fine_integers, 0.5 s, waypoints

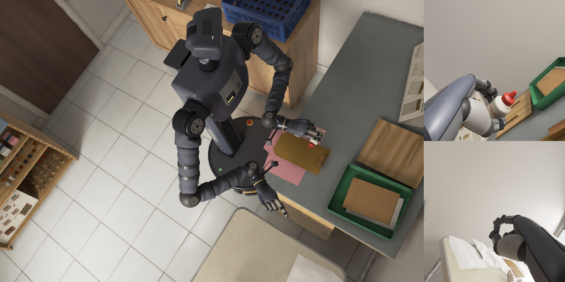R 486 -304 893, 64 -38 -67, 58 -35 74, 0, tips 33 78 94, 29 110 122, 5 40 64, -10 37 58, -22 38 55. L 474 52 953, 73 24 -64, -66 3 -75, 33, tips 16 -20 124, 23 -67 126, 6 -68 125, -10 -43 56, -22 -42 51. Base. Camera 717 -478 2454, -40 18 -90, 81 53 -25
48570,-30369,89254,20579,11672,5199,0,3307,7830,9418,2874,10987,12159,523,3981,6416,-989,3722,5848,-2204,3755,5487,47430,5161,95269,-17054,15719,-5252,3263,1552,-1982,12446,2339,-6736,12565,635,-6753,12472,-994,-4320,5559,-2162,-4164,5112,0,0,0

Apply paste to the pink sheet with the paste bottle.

48563,-30379,89267,20577,11670,5195,0,3315,7834,9444,2880,10981,12163,518,3973,6491,-993,3732,5832,-2125,3770,5463,56642,8231,93696,-22286,12843,-10598,1784,1616,-3298,12229,2280,-6144,12445,673,-6102,12232,-1009,-4351,5533,-2102,-4112,5151,-3,0,4
